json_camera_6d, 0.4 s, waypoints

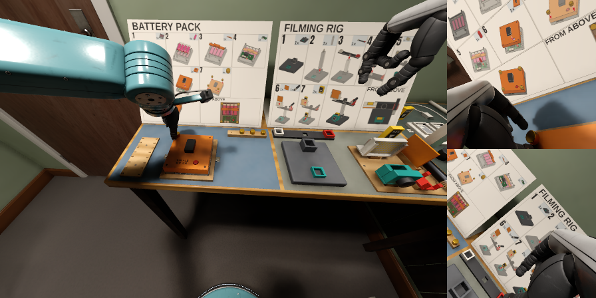R 280 -124 276, 1 66 75, -15 -74 65, 16, tips 15 25 125, 15 69 126, 6 43 74. L -141 -50 431, 1 66 75, 45 67 -59, 9, tips 7 -30 123, 15 -65 126, 6 -43 74. Base. Head -9 49. Camera 342, 0 -66 -75
{"right": {"position": [0.280, -0.124, 0.276], "rotation": [-0.988, 0.119, -0.098, -0.154, -0.743, 0.652], "gripper": 0.016, "thumb": [0.015, 0.025, 0.125], "index": [0.015, 0.069, 0.126], "middle": [0.006, 0.043, 0.074]}, "left": {"position": [-0.141, -0.050, 0.431], "rotation": [0.892, -0.341, 0.296, 0.452, 0.666, -0.594], "gripper": 0.009, "thumb": [0.007, -0.030, 0.123], "index": [0.015, -0.065, 0.126], "middle": [0.006, -0.043, 0.074]}, "base": [0.000, 0.000, 0.000], "head": [-0.156, 0.849]}

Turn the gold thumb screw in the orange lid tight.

{"right": {"position": [0.281, -0.124, 0.276], "rotation": [-0.987, 0.121, -0.107, -0.162, -0.742, 0.650], "gripper": 0.017, "thumb": [0.015, 0.024, 0.125], "index": [0.015, 0.069, 0.126], "middle": [0.006, 0.043, 0.073]}, "left": {"position": [-0.138, -0.049, 0.430], "rotation": [0.155, -0.744, 0.650, 0.988, 0.115, -0.103], "gripper": 0.011, "thumb": [0.016, -0.029, 0.124], "index": [0.015, -0.065, 0.126], "middle": [0.006, -0.043, 0.073]}, "base": [0.000, 0.000, -0.001], "head": [-0.157, 0.849]}
